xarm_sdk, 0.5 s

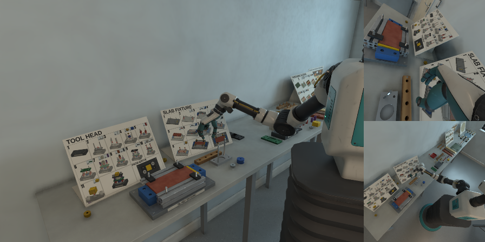R 540 -393 142, 2 1 -100, 87 50 2, 41, tips 15 19 124, 24 75 125, 6 74 125, -10 40 66, -21 39 59. Base. Camera 208 727 664, 37 -86 -35, -92 -38 -4
arm.set_servo_cartesian([539.7, -392.8, 141.9, 178.8, -0.3, 120.1])
arm.set_gripper_position(359)
arm.move_thumb(14.8, 18.8, 124.4)
arm.move_index(23.7, 74.5, 125.4)
arm.move_middle(6.2, 74.2, 125.3)
arm.move_ring(-9.6, 40.4, 65.7)
arm.move_little(-21.5, 39.5, 59.3)
base.move(0.0, 0.0, 0.0)

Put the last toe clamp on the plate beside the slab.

arm.set_servo_cartesian([539.9, -391.4, 142.0, 178.9, -0.2, 120.1])
arm.set_gripper_position(358)
arm.move_thumb(14.9, 18.9, 124.4)
arm.move_index(23.2, 74.7, 125.4)
arm.move_middle(6.2, 74.9, 125.3)
arm.move_ring(-9.7, 40.4, 65.5)
arm.move_little(-21.3, 39.5, 59.4)
base.move(-0.5, -11.0, -1.3)
